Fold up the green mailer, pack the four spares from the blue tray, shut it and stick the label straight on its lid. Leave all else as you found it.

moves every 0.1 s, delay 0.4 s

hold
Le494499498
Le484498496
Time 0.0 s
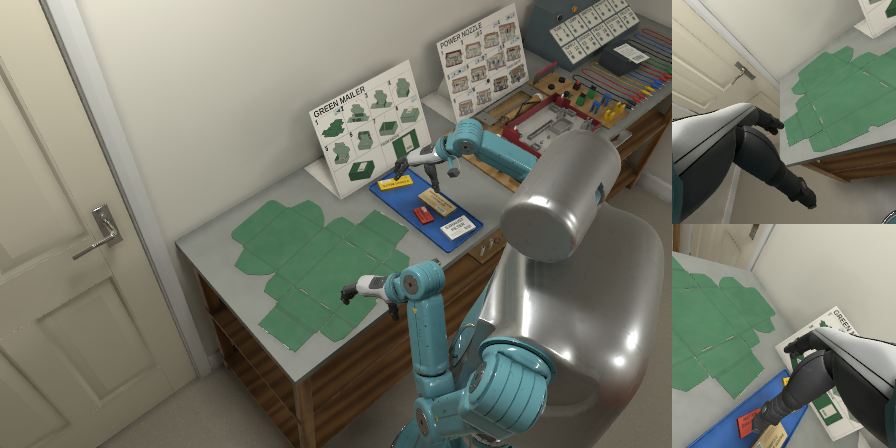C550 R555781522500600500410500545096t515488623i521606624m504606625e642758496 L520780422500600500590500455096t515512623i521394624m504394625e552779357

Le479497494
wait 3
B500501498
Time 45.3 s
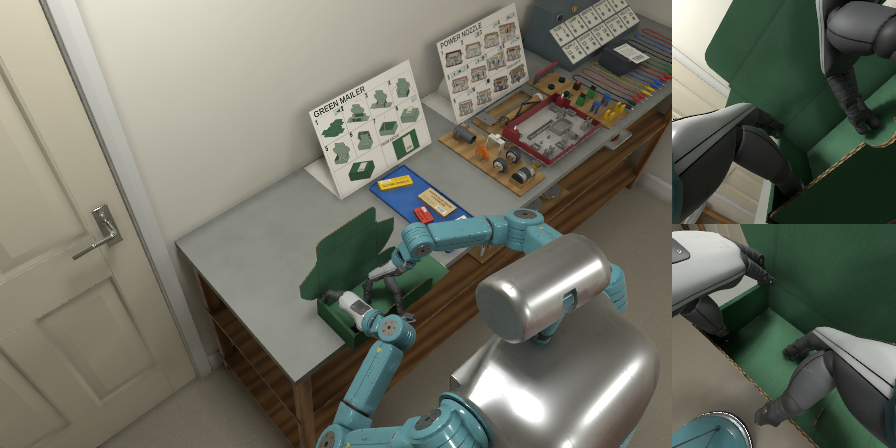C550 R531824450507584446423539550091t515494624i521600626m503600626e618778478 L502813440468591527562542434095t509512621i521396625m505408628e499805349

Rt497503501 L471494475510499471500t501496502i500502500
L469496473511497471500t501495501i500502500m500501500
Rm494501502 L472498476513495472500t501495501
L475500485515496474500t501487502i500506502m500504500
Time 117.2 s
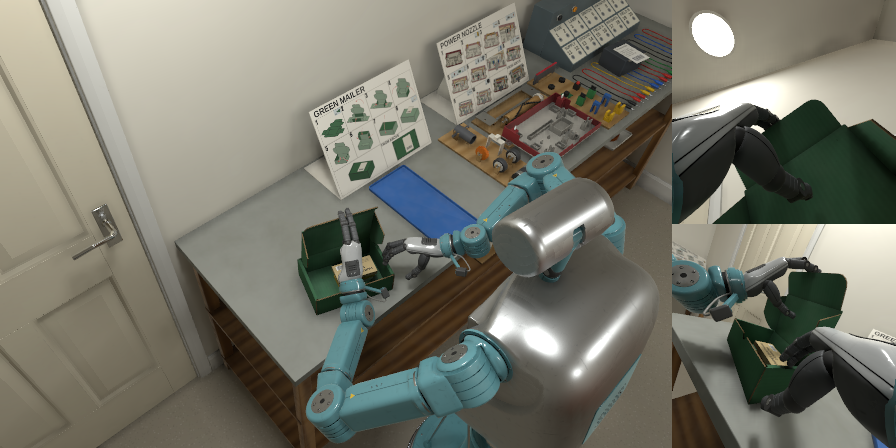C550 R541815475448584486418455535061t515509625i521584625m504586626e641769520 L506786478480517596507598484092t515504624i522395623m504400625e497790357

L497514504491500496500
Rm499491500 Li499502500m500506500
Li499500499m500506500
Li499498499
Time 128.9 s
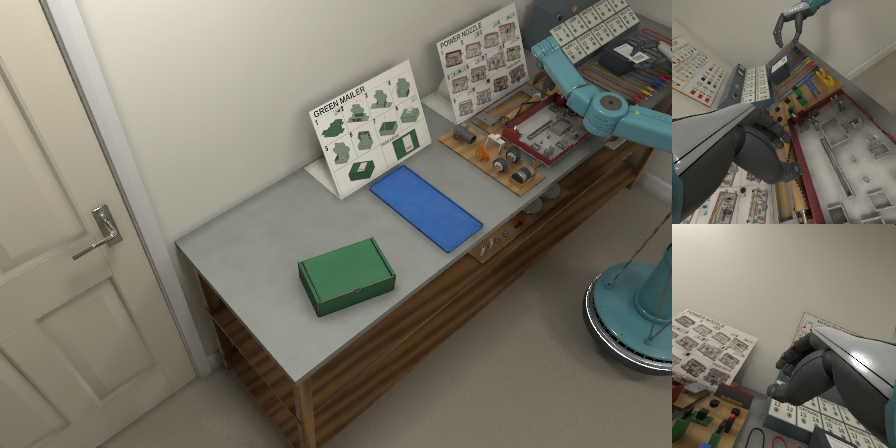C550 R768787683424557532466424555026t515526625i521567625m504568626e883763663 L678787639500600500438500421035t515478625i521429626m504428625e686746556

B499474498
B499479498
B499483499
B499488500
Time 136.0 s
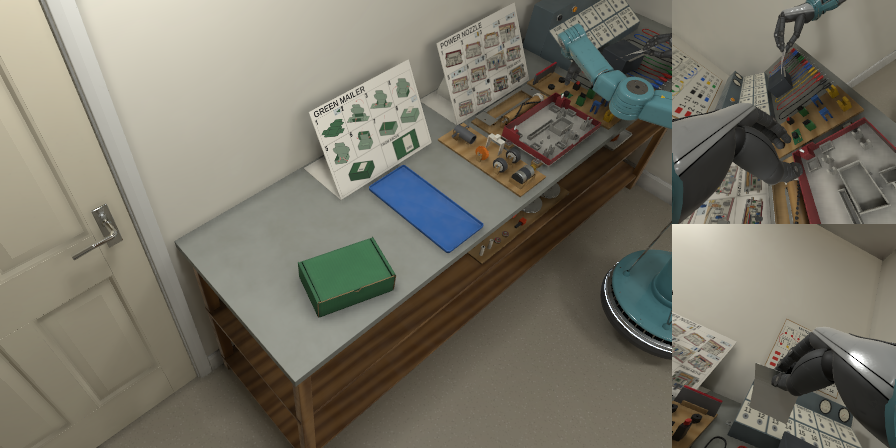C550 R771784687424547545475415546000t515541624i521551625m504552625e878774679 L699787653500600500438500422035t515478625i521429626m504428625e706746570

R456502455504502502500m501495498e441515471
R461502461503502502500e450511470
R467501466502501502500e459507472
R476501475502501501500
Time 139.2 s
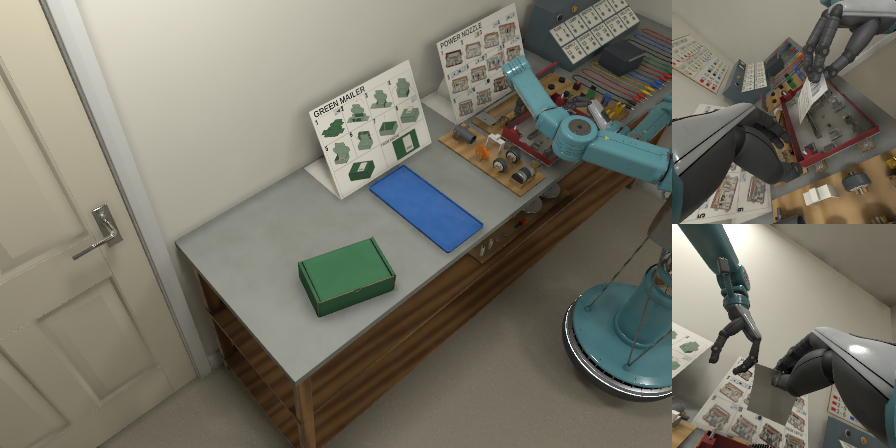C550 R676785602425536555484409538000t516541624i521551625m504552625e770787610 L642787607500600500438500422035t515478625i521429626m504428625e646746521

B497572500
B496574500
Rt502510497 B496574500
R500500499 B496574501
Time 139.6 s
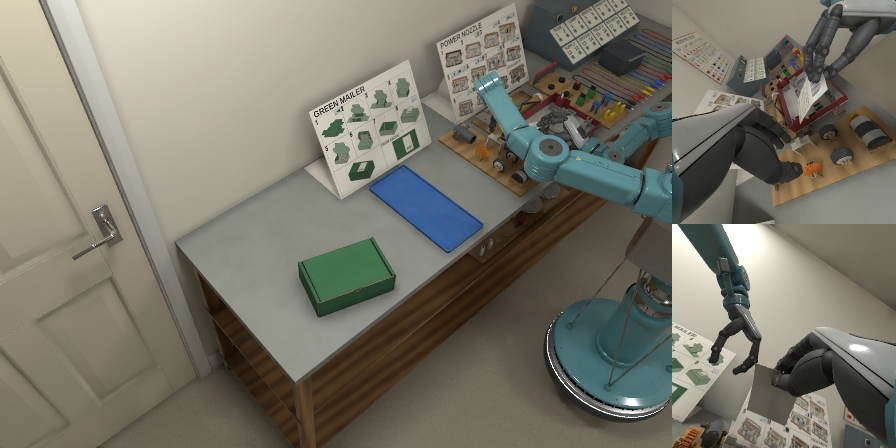C550 R652785583425536555484409538000t516541624i521551625m504552625e746787590 L618787587500600500438500422035t515478625i521429626m504428625e622746502

B497574501
B497574500
B496574500
B496573500
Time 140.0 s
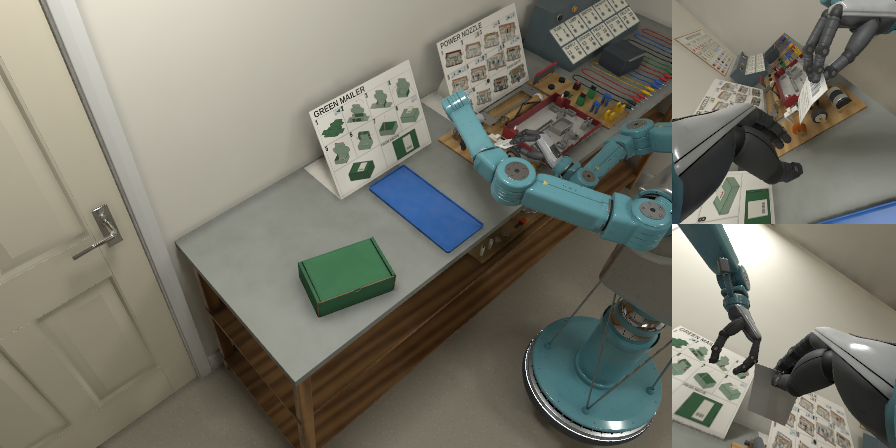C550 R626785562425536555484409537000t516541624i521551625m504552625e721787569 L593787566500600500438500422035t515478625i521429626m504428625e597746481

B497572501
B497571501
B497570500
B496568500
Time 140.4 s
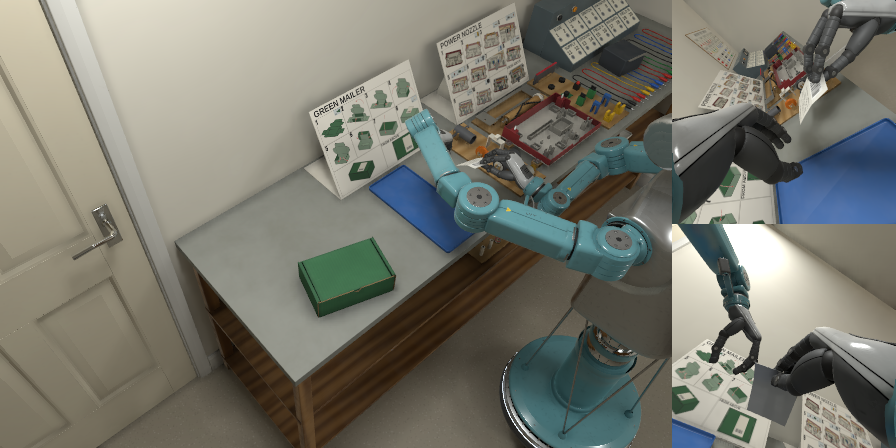C550 R601785541425536555484409538000t516541624i521552625m504552625e695787549 L567787545500600500438500421035t515478625i521429626m504428625e571746460

B496566500
B497564500
B498561500
B497559501
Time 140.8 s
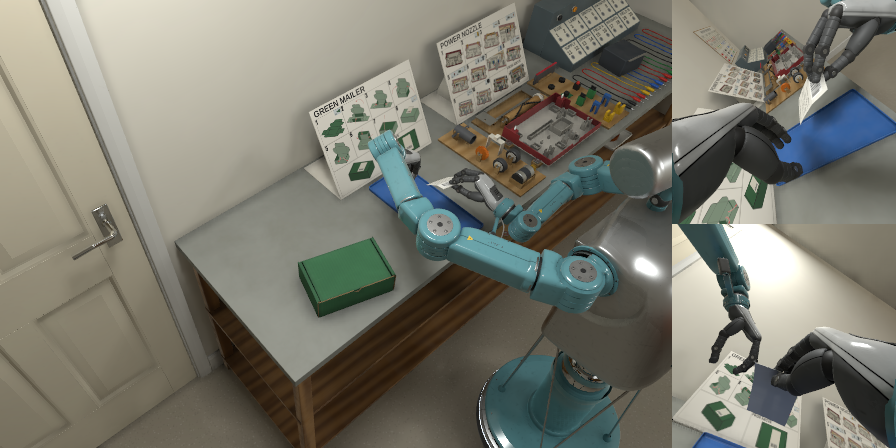C550 R577785521425536555483409537000t516541624i521552625m504552625e671787529 L543787525500600500438500421035t515478625i521429626m504428625e547746440

B497556501
B497553500
B498550500
B498547500
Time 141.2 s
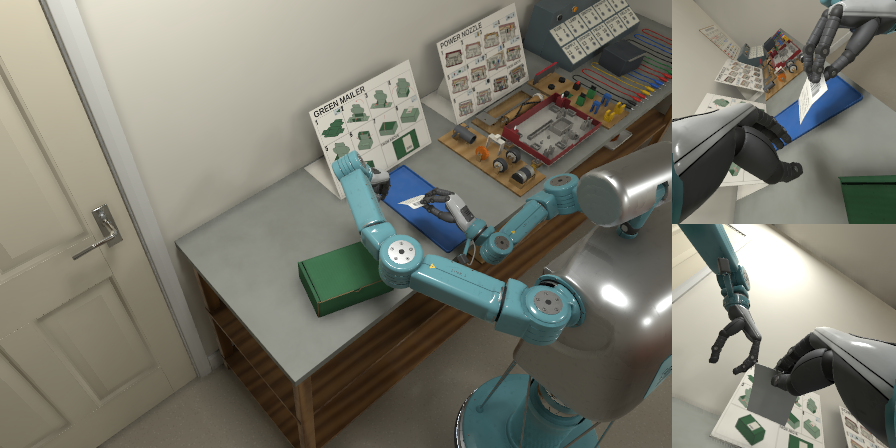C550 R555785503425536555483409537000t516541624i521552625m504552625e650787512 L521787507500600500438500421035t515478625i521429626m504428625e526746422

B498543500
B498540500
B498536500
B498532500
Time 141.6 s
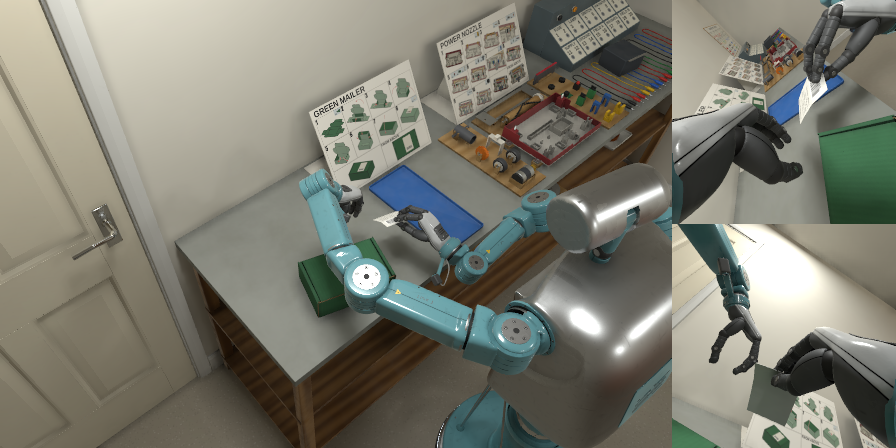C550 R537785488425536555483409537000t516541624i521552625m504552625e632787497 L503787492500600500438500421035t515478625i521429626m504428625e509746408

B499528500
B499524500
B499519500
B499515500
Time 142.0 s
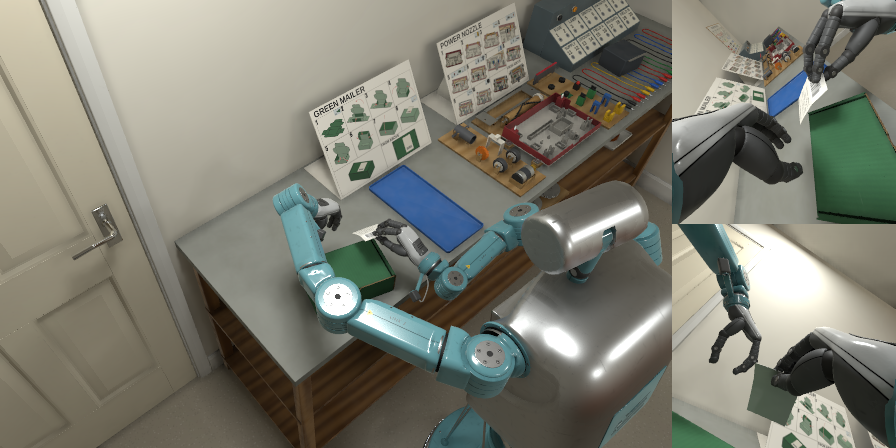C550 R524785477425536555483409537000t516541624i521552625m504552625e620787487 L490787481500600500438500421035t515478625i521429626m504428625e496746398

B500511500
B500507500
hold
hold
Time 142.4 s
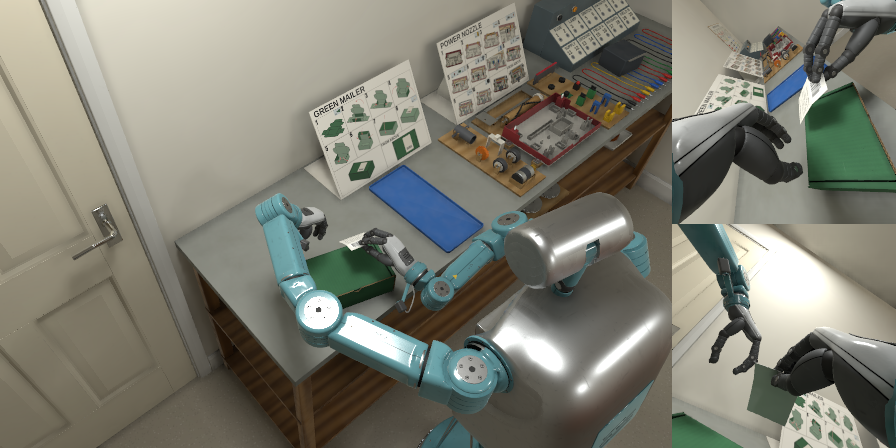C550 R516785471425536555483409537000t516541624i521552625m504552625e613787481 L482787475500600500438500421035t515478625i521429626m504428625e489746392

hold
hold
hold
hold
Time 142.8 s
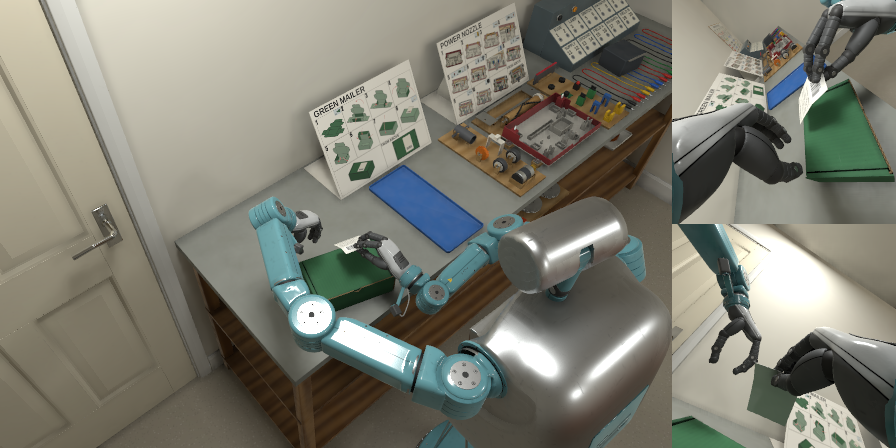C550 R514785469425536555483409537000t516541624i521552625m504552625e612787480 L480787474500600500438500421035t515478625i521429626m504428625e488746391

hold
R490515498500499500500 L500503500
R481529497 L500505500
R485530497500499500500 L500508499
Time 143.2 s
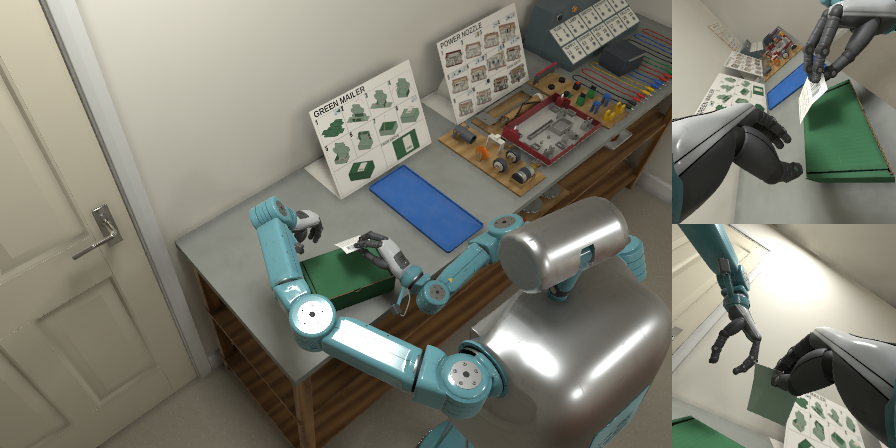C550 R514785470425536555483409537000t516541624i521552625m504552625e612787480 L481787474500600500438500421035t515478625i521429626m504428625e488746391

R495522499t502512496i499491497m500497499 L500509499500499500500
R500518499t502512495i499491496e500504496 L501511499
R501517499e499503496 L501512499
R502516496m500496498e501506494 L500513499
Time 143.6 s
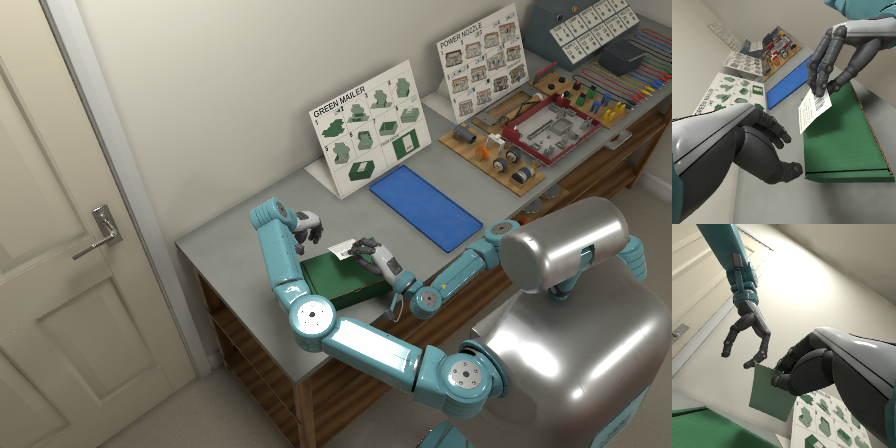C550 R509794469424536554483409537000t516541624i521552625m504552625e609791475 L481789474500600500438500421035t515478625i521429626m504428625e488747391

R503516492e504512490 L501513499500499500500
R504517491e506517487 L501512499
R503517493e507518486 L501512499
R502513496e506514489 L500511500
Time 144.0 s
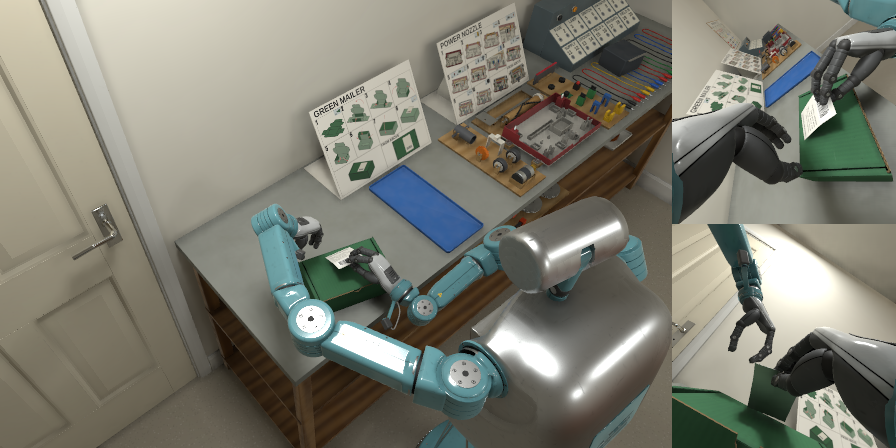C550 R509801468424536554483409537000t516541624i521551625m504553626e610793473 L481794473500600500439500421035t515478625i521429626m504428625e487749390

R501507497e504509493 L500509500500499500500
R501503499e502504496 L500506499
R500501500 L500504499
hold
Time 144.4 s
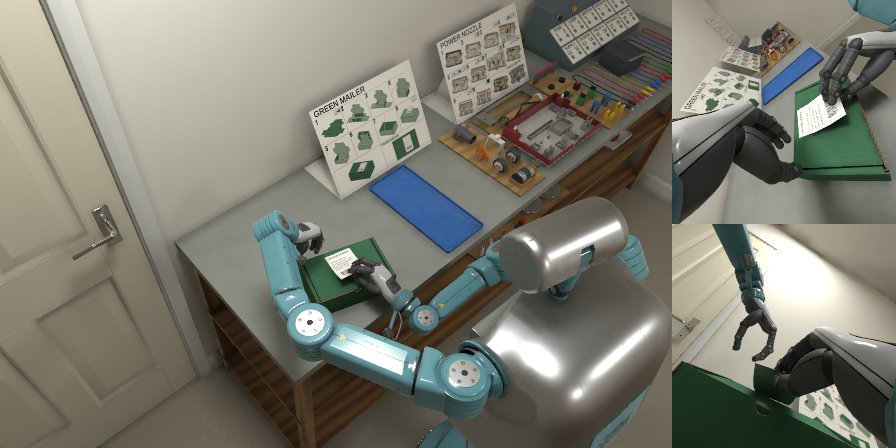C550 R511808465424536554483409537000t516541624i521551625m504552626e612799468 L481799473500600500440500420035t515478625i521429626m504428625e487752389

hold
hold
R499489502e501501502
R497478505500501500500
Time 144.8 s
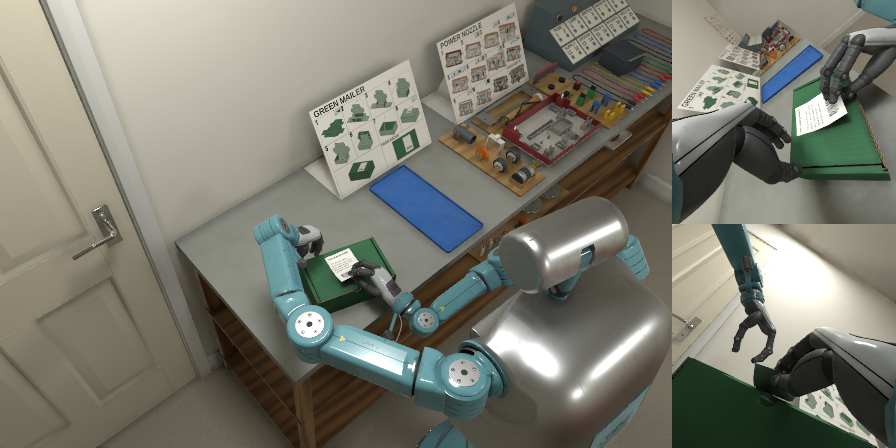C550 R511808465424536554483409537000t516541624i521551625m504552626e613800467 L481801473500600500440500420035t515478625i521429626m504428625e487752388

R496475507500503500500
R495477507500504501500
R495484504500505501500
R497493502501504500500
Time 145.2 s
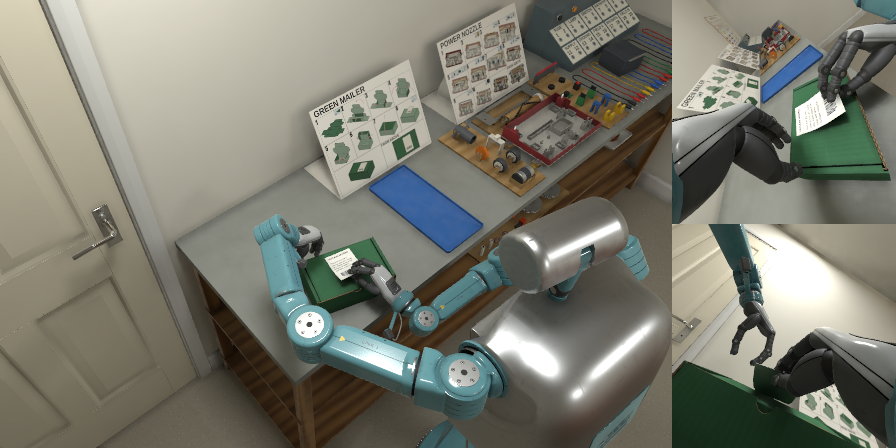C550 R510804466424536554483409537000t516541624i521551625m504552626e613800468 L481801473500600500440500420035t515478625i521429626m504428625e487753388

R499505500
R500513498500501500500
R502517494
R504517491
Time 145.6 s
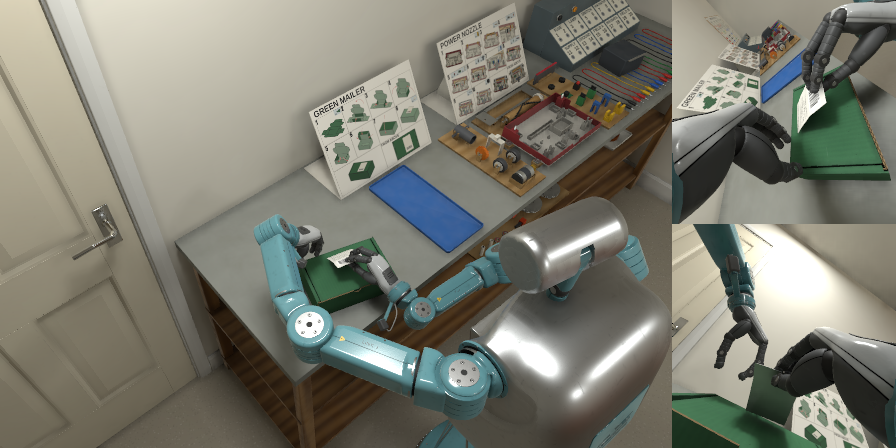C550 R509797468428536559486409538000t516541624i521551625m504552626e610798467 L481801473500600500440500420035t515478625i521429626m504428625e487753388

R504518491
R503517494
R501511497
hold
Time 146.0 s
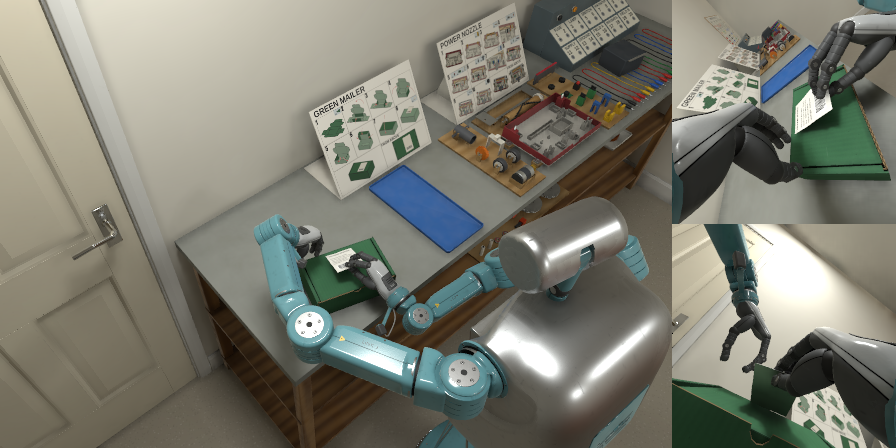C550 R509804466428536560486409538000t516541624i521551625m504552626e611801464 L481801473500600500440500420035t515478625i521429626m504428625e487753388

hold
hold
Rt503520492i498486494m501493497 L517504508
Rt504530485i498480490m501489495 L535508516
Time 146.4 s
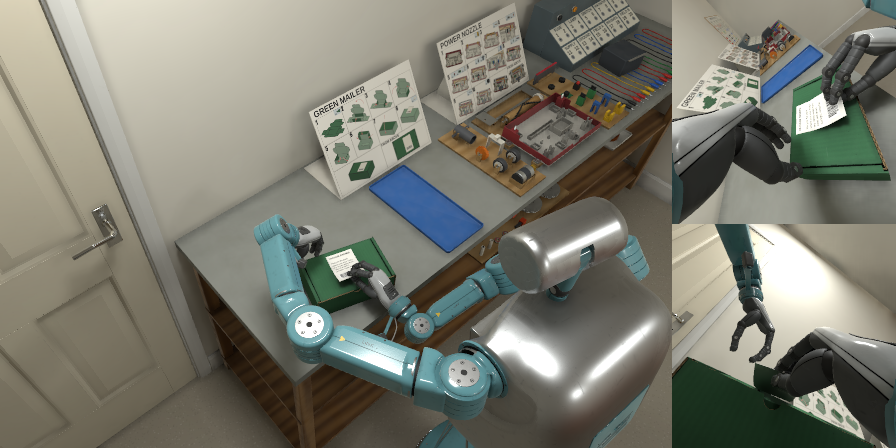C550 R510808464428536560486409538000t516541624i521551625m504552626e611803462 L481801473500600500440500420035t515478625i521429626m504428625e487753388

Rt504531484i498479489 L546512521
Rt504528486i499480489m500491495 L545515520500501500500e507503514
Rt504525488i499481490m500492495 L533519515
Ri498482491 L520521509
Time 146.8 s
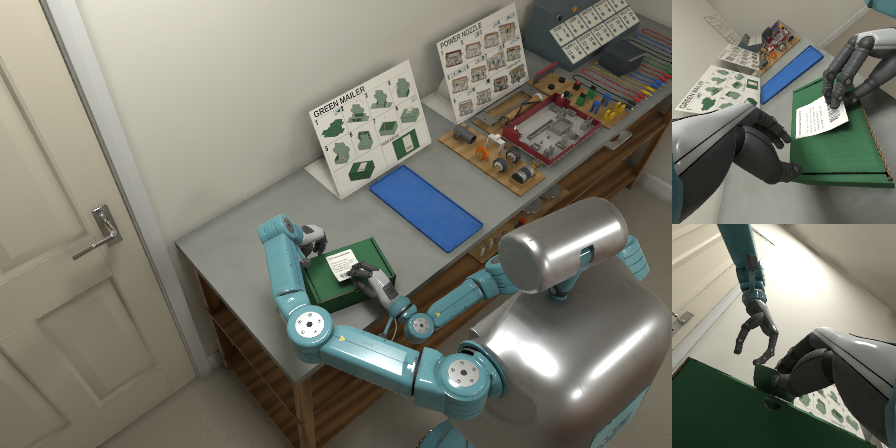C550 R510808464428536559486409538000t516542624i520551625m504551625e611802462 L488803476500600500440500420035t515478625i521429626m504428625e487754390

Rm502493496 L509520503
Rt502519492i498487494m501494497 L502515500
R500500500499500499500t500507498i499495498m500498499 L499510499
R499500501497500499500t499499500i499500500m499501500 L499510499i500497500
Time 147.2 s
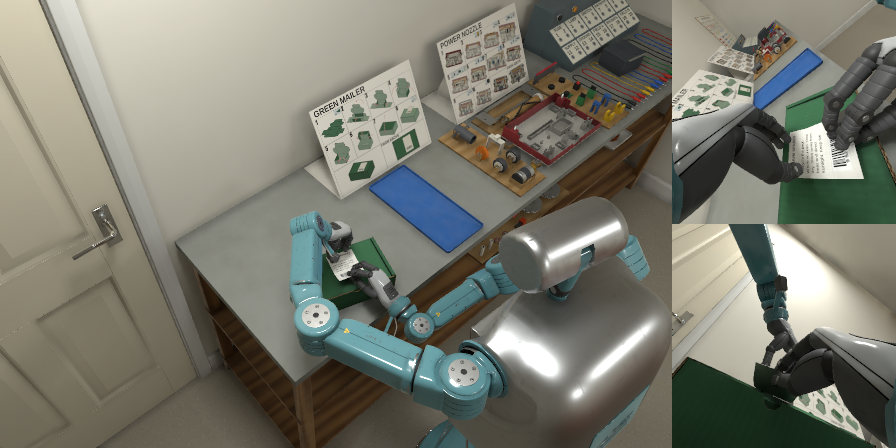C550 R510808464428536560486409538000t516542624i522551625m503551625e611802462 L502810483500600500440500420035t515478625i521429626m504428625e490756395

R498499503495500498500t500499500i500501500m499502500
R498499505494500497500t500501500i500499500m500499500
R498499506494500497500t500500499i500500499m500501500 Li500496501
R497500505495500498500t500498500i500501499m500502500
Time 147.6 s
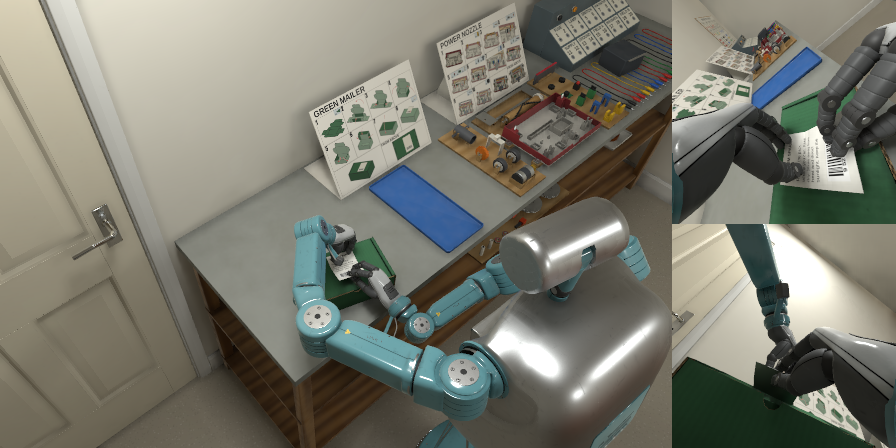C550 R510808464428537559486409540000t516541624i522552625m503552625e611802462 L503812483500600501440501420034t515478625i521430625m504428625e491757395

R498500504497500499500t499491500i500510500m500510500 Li500496501
Rt499488500i500512499m500511500 Li500495501
Rt499488500i500510500m501508500 Lm499500501
Rt499490500i500503500m501504500
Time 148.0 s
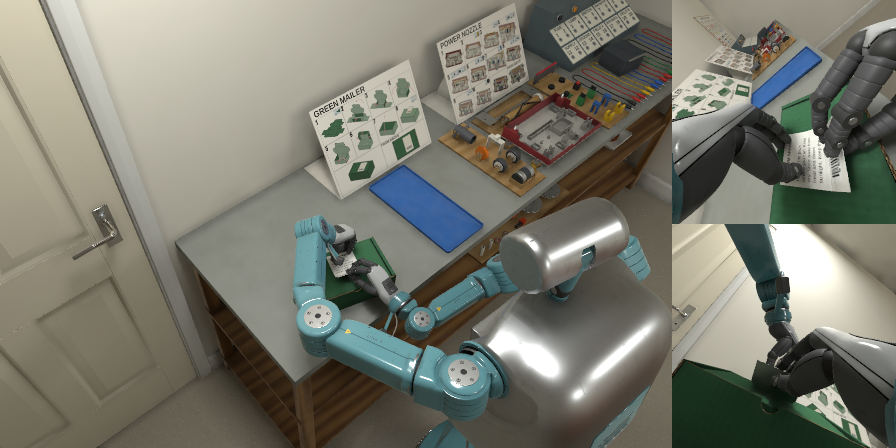C550 R510808466430545556482414547000t516539624i522554625m503553625e612802463 L503812483500600500440500420034t515478624i521430625m504428625e491757395

Li500494501
L498510499
hold
Rt499500500 Lm500499501
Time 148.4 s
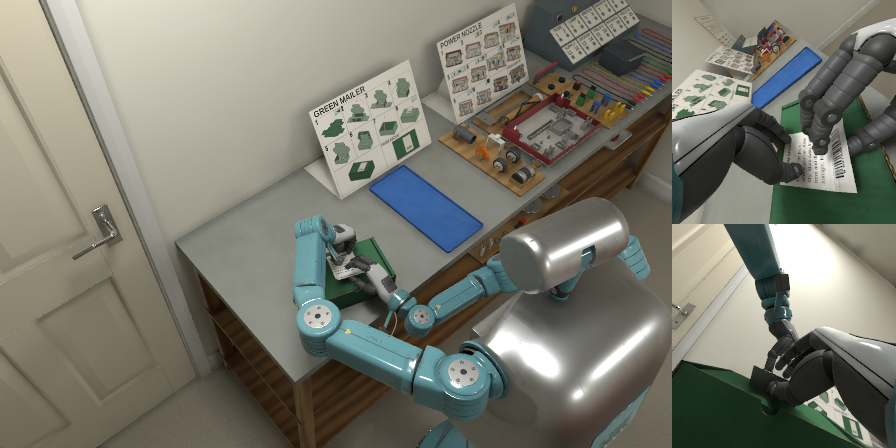C550 R510808466430545555482414548022t516527624i522565625m504563625e612802463 L503812483500600501440501420034t515478624i521430625m504428625e491757395

Rt499502500
Rt499503500 Li500494501
R499502502t499503500
Rt499503500 Lt500500499
